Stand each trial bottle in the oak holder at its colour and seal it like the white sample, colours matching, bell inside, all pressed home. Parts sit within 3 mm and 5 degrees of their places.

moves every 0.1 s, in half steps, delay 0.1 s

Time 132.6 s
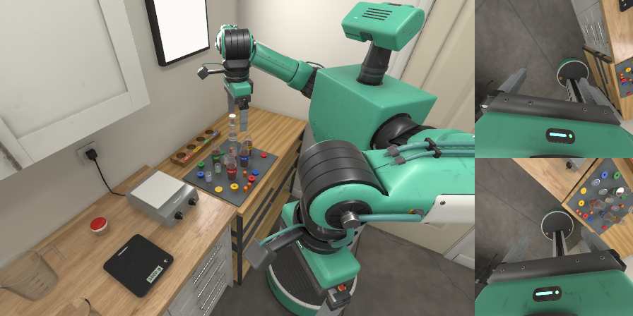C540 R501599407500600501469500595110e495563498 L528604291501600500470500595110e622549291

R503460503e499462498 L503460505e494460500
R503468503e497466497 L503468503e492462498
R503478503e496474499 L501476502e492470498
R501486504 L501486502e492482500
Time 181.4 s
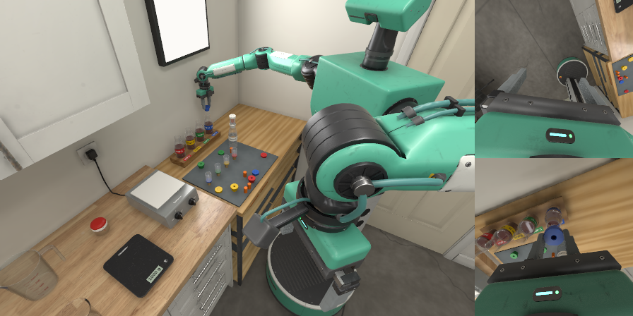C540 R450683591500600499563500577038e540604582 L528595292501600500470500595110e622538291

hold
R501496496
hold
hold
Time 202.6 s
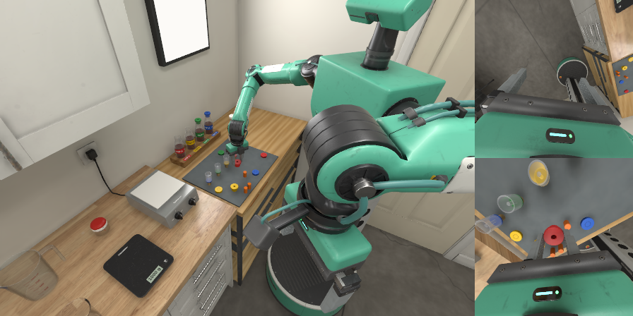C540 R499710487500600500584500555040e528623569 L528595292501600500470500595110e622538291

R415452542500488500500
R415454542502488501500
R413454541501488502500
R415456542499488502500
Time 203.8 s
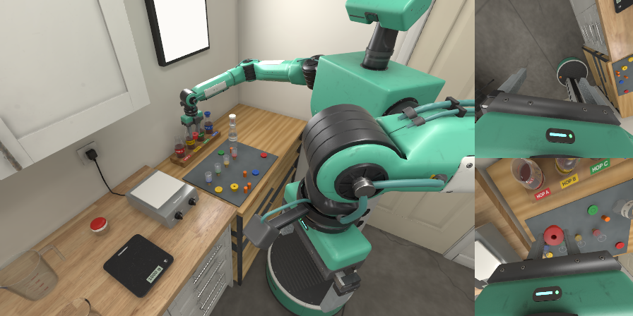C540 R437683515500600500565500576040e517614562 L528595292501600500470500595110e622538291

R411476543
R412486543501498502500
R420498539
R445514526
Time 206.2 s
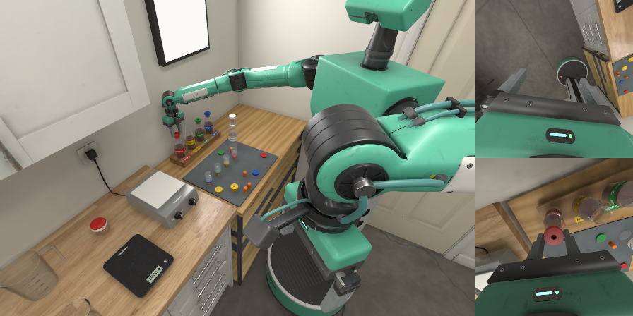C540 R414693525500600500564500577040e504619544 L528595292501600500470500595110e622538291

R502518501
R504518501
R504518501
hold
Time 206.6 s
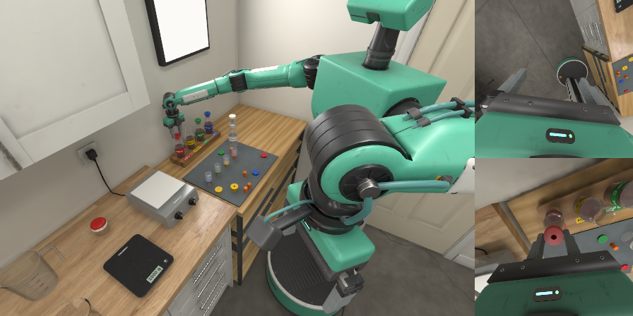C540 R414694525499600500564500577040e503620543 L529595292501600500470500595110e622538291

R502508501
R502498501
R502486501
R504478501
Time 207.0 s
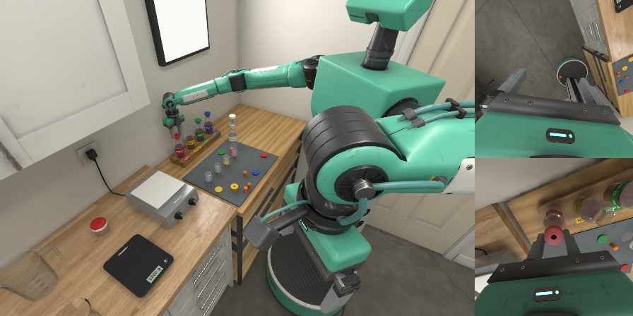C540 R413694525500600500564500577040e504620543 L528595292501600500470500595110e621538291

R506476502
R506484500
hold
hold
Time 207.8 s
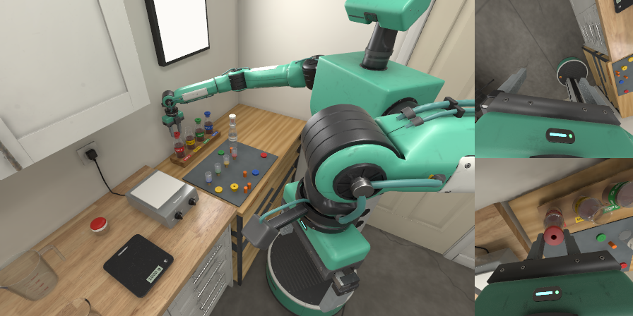C540 R413692525500600500564500577040e504619544 L528595292501600500470500595110e622538291

hold
hold
R502496499
hold
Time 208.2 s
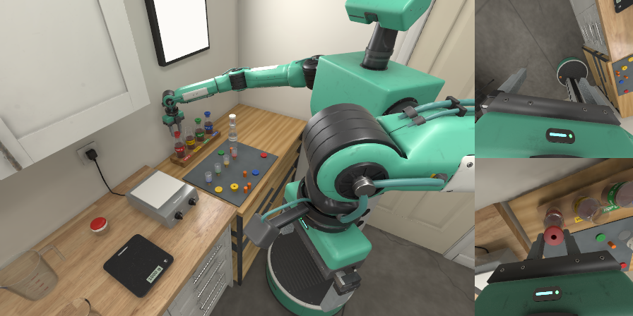C540 R413692525500600500564500577040e504618544 L528595292501600500470500595110e622538291

R502504499
R502512499
R502512499
R504504501
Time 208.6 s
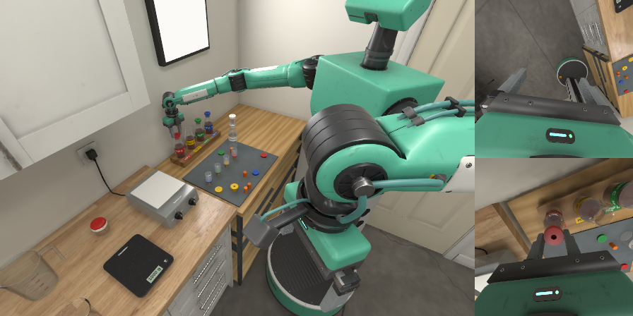C540 R413694525500600500564500577040e504619543 L528595292501600500470500595110e622538291

hold
hold
hold
R502500501501500498516
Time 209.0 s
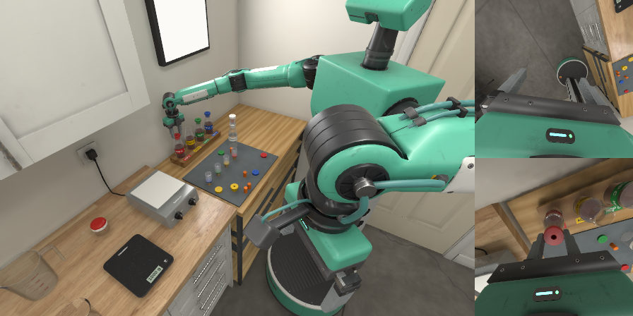C540 R413694525500600500564500577040e504620543 L528595292501600500470500595110e622538291

hold
R504500499500500500500
hold
R504496501
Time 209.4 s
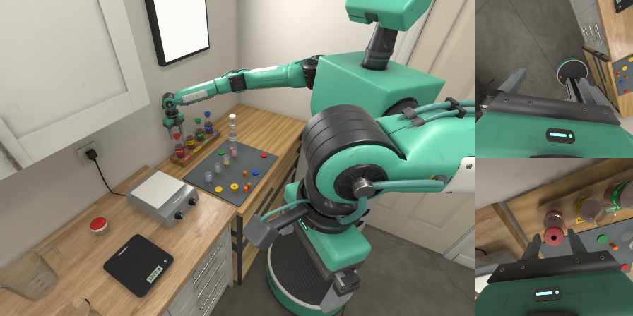C540 R413695525500600500564500577056e503620543 L528595292501600500470500595110e622538291

R504478501
R507460496
R531456478
R558464457
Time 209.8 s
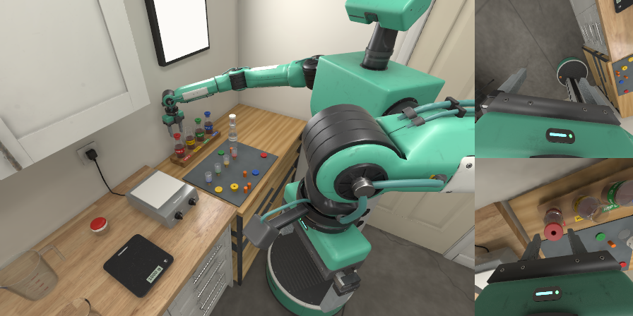C540 R414690524500600500564500577056e504618544 L528595292501600500470500595110e622538291

R576480445
R582498438e525496536
R583512435e525498530
R583518435
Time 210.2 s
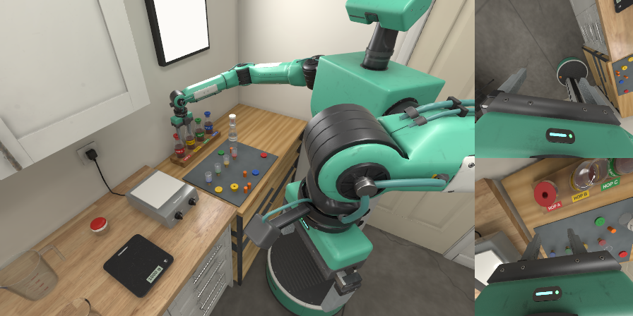C540 R433687510499600500564500577056e512616557 L528595292501600500470500595110e622538291

R583522437
R583524437
R582526438
R582528438
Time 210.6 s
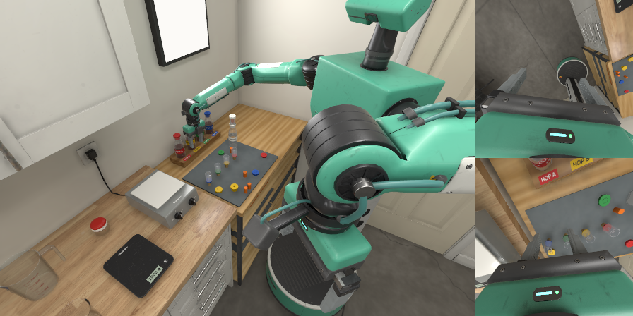C540 R448692498500600500564500577056e516617560 L528595292501600500470500595110e622538291

R580530438
R580534438
R578534439
R578536439499498498500
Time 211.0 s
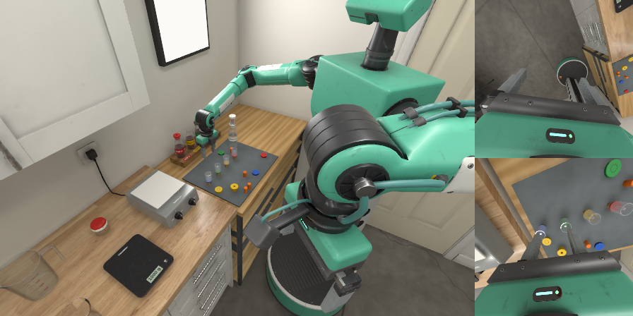C540 R466699485500600500564500577056e517621560 L528595292501600500470500595110e622538291

R580538440
R579542442
R577544443
R572548444
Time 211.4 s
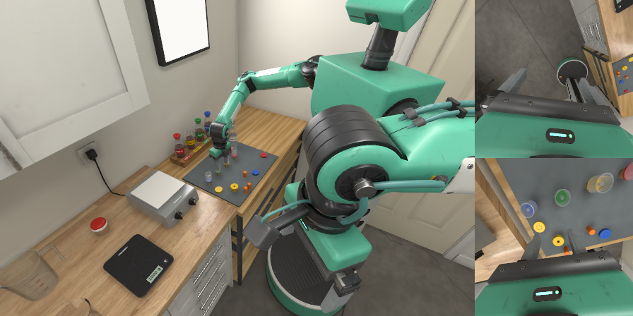C540 R482708472501600500563500577056e516627556 L528595292501600500470500595110e622538291

R566554450
R556556458
R539550472
R520540487
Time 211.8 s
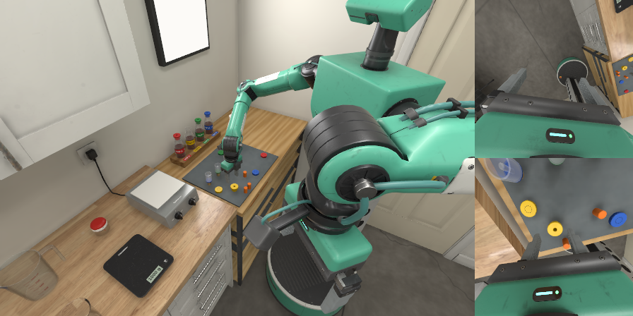C540 R496720461501600500563499577056e516637549 L528595292501600500470500595110e622538291

R509522496
R504508501
hold
hold
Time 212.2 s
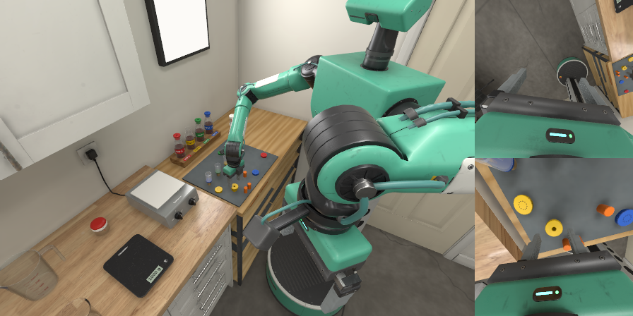C540 R497724460501600500563500577056e516640547 L528595292501600500470500595110e622538291

hold
hold
hold
R501498504
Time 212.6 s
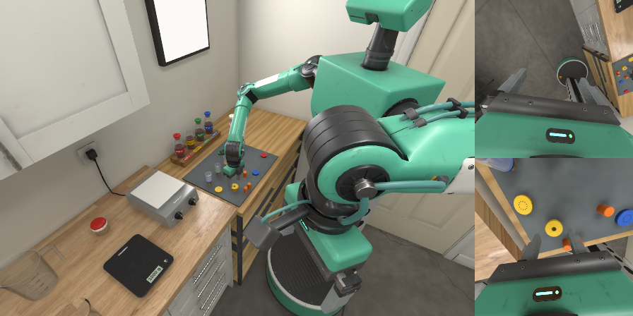C540 R497724460501600500563500577056e516640547 L528595292501600500470500595110e622538291

hold
hold
hold
R502518501
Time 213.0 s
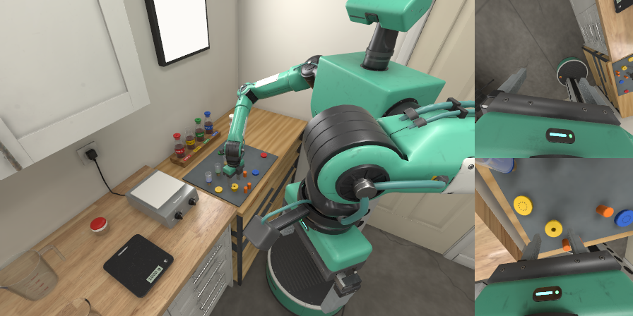C540 R497724461501600500563500577056e516640548 L528595292501600500470500595110e622538291

R502536501
R503540503
R502532501
R502516501e496502493
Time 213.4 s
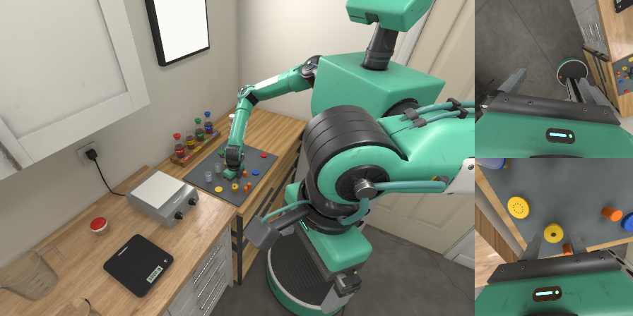C540 R497731461501600500563499577056e517643546 L528595292501600500470500595110e622538291

R502504501499502502500
hold
hold
R501498502500500500460
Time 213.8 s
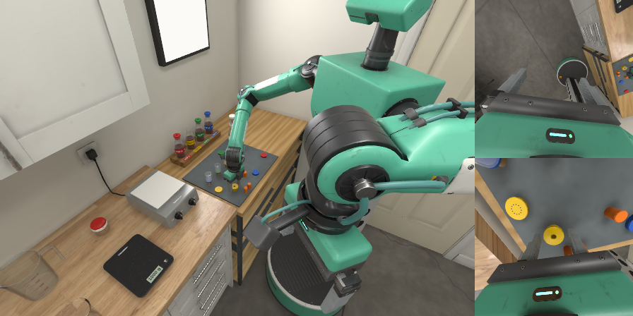C540 R497733461501600500564500577056e517643545 L528595292501600500470500595110e622538291

R501498502500500500460
R501498502500500500460
R501498502500500500490
R502494501500500500490
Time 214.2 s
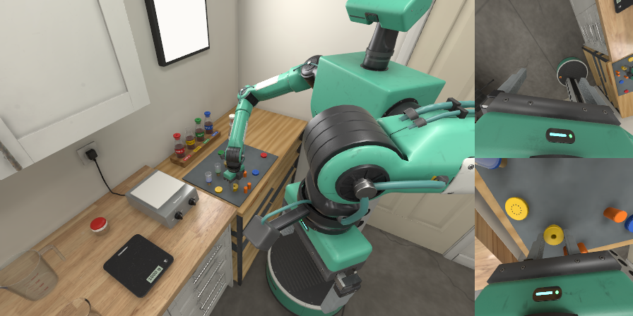C540 R497733461501600500564500577039e517643545 L528595292501600500470500595110e622538291

R499478502500498500490
R498456506
R489432516
R479418529
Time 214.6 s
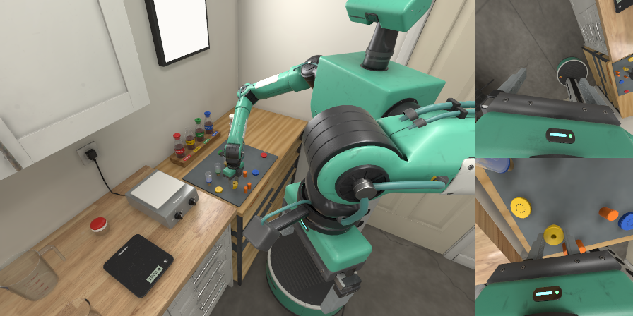C540 R497726461501600500563500577039e516641547 L528595292501600500470500595110e622538291

R466418544
R456424558
R450432565
R446438570
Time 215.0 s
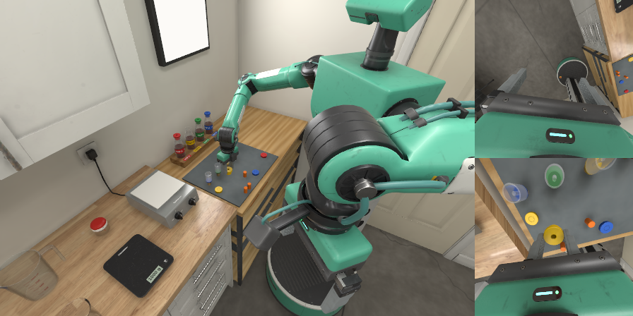C540 R488709472501600500563500577039e517630556 L528595292501600500470500595110e622538291

R446444570
R443448573
R441452575
R443456575
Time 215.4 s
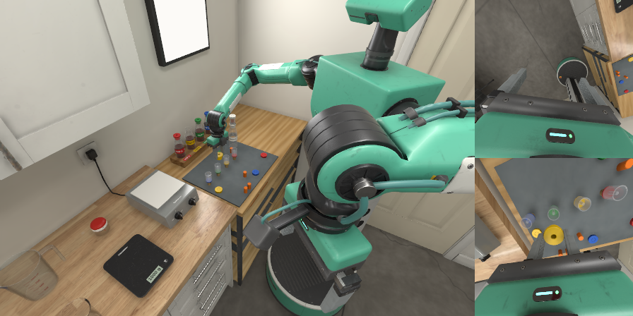C540 R474696489501600499563500577039e522618566 L528595292501600500470500595110e622538291

R440456576
R440460576
R438462578
R440466578
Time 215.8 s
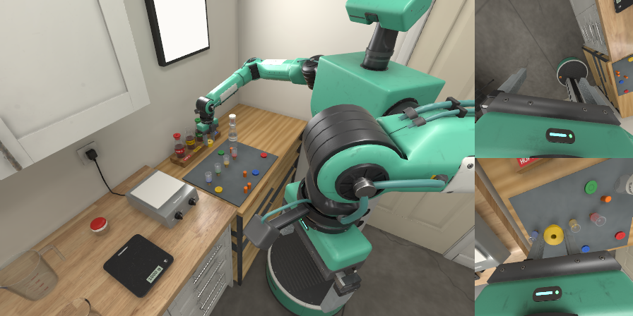C540 R460688506501600499563500577039e525613570 L528595292501600500470500595110e622538291

R440468578
R439468580
R439472580
R437476580e484490489
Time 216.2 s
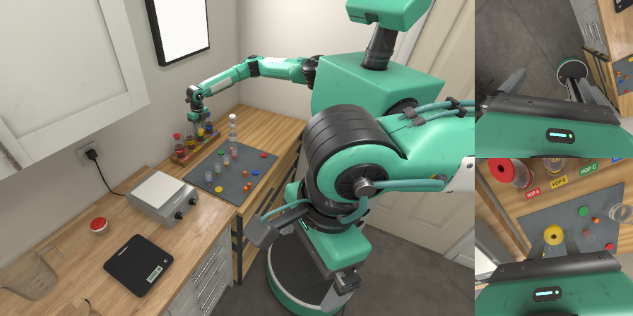C540 R448682521501600499563500577039e525611571 L528595292501600500470500595110e622538291

R437480580
R435484579
R440496576
R447508568
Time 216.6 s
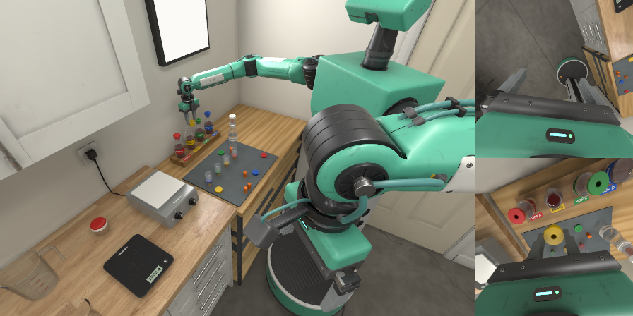C540 R433679538501600499563500577039e522609568 L528595292501600500470500595110e622538291

R463520548
R482526526
R495518509
hold
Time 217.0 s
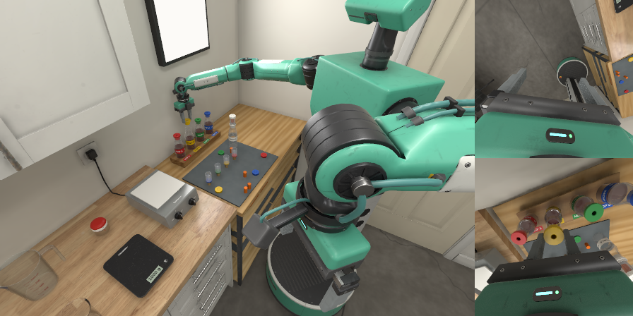C540 R426684548501600500563500577039e517612563 L528595292501600500470500595110e622538291

hold
hold
hold
hold
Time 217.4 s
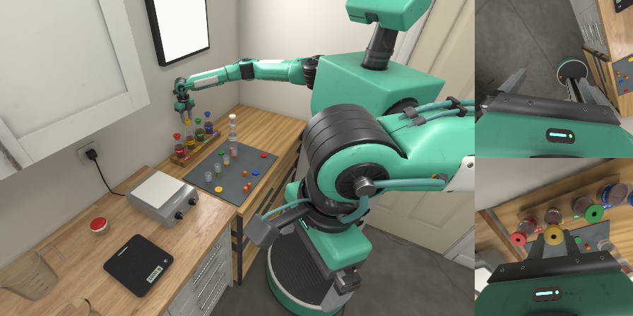C540 R426683547501600500563500577039e517612563 L528595292501600500470500595110e622538291

R502498499
R503498497
hold
hold
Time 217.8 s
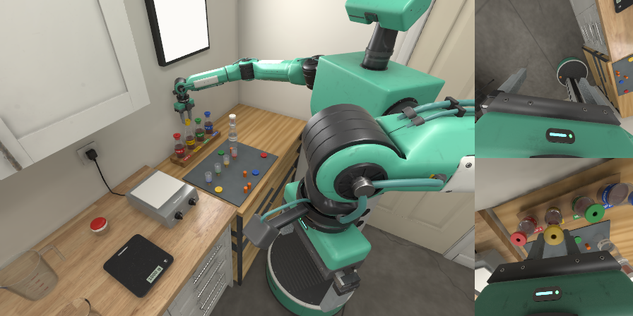C540 R426684547501600500563500577039e517612563 L528595292501600500470500595110e622538291

hold
R502514499
R502528501
R502530501
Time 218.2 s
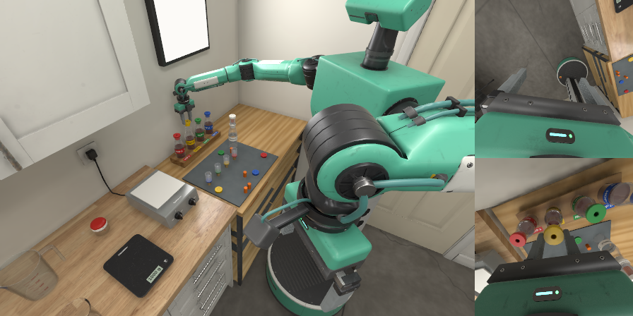C540 R426687547501600500563500577039e516613562 L528595292501600500470500595110e622538291

R502524499
R502520499
R502518501
R502516501
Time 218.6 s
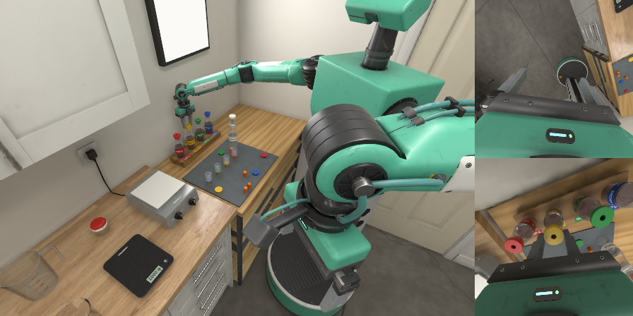C540 R426692547501600500563500577039e516615561 L528595292501600500470500595110e622538291

R502518499
R502518499
R504518499
R504520501
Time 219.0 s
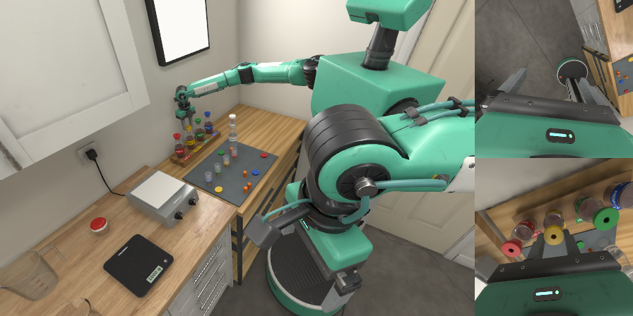C540 R426694547500600500563500577039e515616560 L528595292501600500470500595110e622538291

R502518501
R502508501
R502498501
R504488501
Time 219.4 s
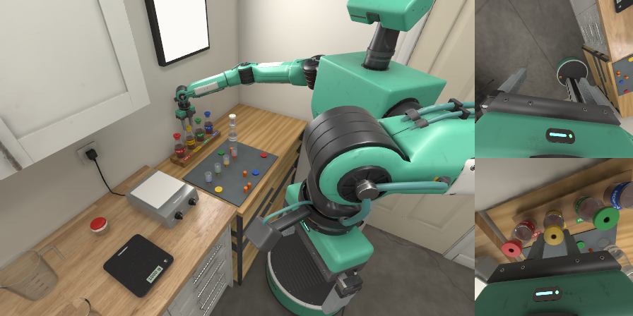C540 R426694547500600500563500577039e515617560 L528595292501600500470500595110e621538291

R504478501
R504476499
hold
hold
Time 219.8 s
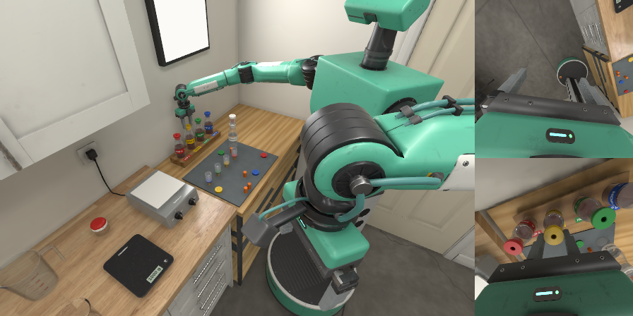C540 R426692547501600500563500577039e516615561 L528595292501600500470501595110e622538291

hold
R502494501
hold
hold
